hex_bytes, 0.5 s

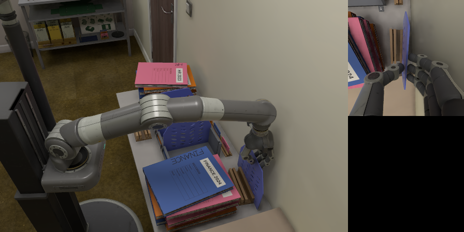R 361 962 792, 12 99 2, 98 -12 18, 6, tips 0 -17 175, 30 13 178, 0 13 178, -30 13 178. Base. Camera 1181, 1 67 74, 100 -1 0

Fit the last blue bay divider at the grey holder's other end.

800800800800800800FFF80088A7C98007AF7E08007A17E18007A17E6800800800
